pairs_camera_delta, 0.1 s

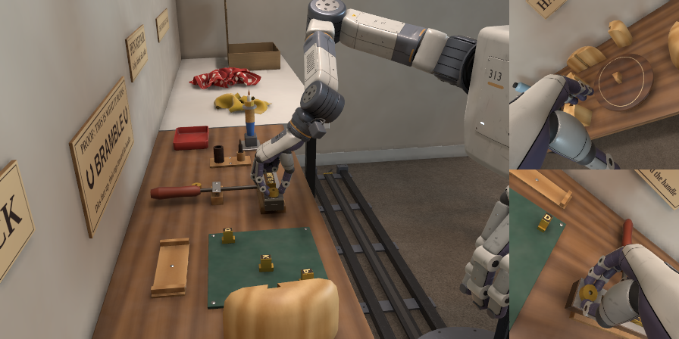R 43 43 1029, 3 91 42, -100 2 4, 18, tips 15 30 124, 24 63 125, 6 63 125, -10 40 64, -21 39 57. L 251 95 416, 3 91 42, 96 -15 25, 96, tips 15 12 123, 21 -106 124, 4 -106 125, -13 -107 122, -28 -104 102. Base. Camera 539, -3 -91 -42

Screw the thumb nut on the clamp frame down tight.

R: position x=-1 y=+0 z=-1 rotation rx=+1.0 ry=+28.2 rz=+12.9 grip=-15 thumb thumb_x=+1 thumb_y=+10 thumb_z=-2 index index_x=-1 index_y=-6 index_z=-1 middle middle_x=+0 middle_y=-4 middle_z=-1 ring ring_x=+0 ring_y=+0 ring_z=-3 little little_x=+1 little_y=+1 little_z=-2 | L: position x=+0 y=+1 z=+0
